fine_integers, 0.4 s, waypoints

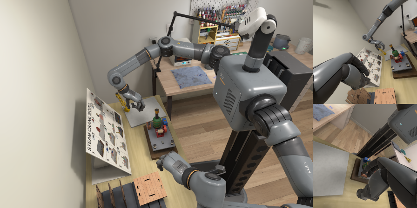R 554 -197 183, 13 3 -99, -97 22 -12, 48, tips 16 14 123, 26 79 124, 6 79 124, -13 40 66. L 436 263 296, 20 -36 -91, -54 74 -41, 4, tips 17 -36 124, 24 -57 124, 6 -56 125, -13 -57 121. Base. Camera 525 620 948, -9 -73 -68, -99 13 -1
55383,-19679,18340,-18946,23544,-812,4817,1627,1439,12343,2649,7912,12442,560,7898,12404,-1311,4022,6628,43649,26320,29641,-9125,28511,-6306,369,1704,-3631,12366,2435,-5653,12437,560,-5649,12486,-1348,-5719,12096,0,0,0

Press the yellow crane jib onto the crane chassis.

59297,-26773,16709,-24834,18218,-1396,4820,1661,1457,12318,2663,7905,12445,560,7892,12408,-1335,4062,6596,43633,26312,29640,-9120,28516,-6315,391,1695,-3606,12304,2444,-5647,12438,560,-5709,12467,-1400,-5787,12098,2,0,2
